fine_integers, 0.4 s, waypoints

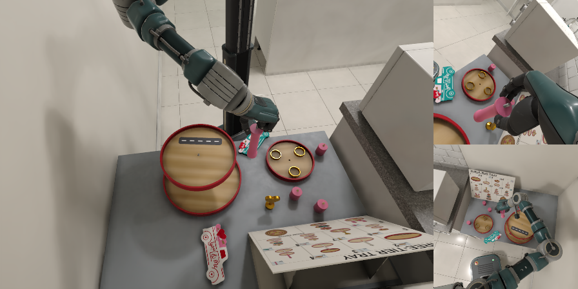R 486 -324 1080, 2 2 -100, 19 98 2, 32, tips 15 23 124, 23 69 126, 6 70 125, -10 42 56, -22 41 51. Base. Camera 791 -610 1579, -51 27 -81, 50 87 -3
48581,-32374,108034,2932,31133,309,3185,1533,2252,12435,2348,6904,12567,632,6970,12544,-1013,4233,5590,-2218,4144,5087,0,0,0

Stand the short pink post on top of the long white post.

42105,-42875,110062,-3626,31117,429,1728,1607,3304,12243,2257,6259,12435,622,6442,12398,-1060,4182,5653,-2186,4144,5077,2,-2,4
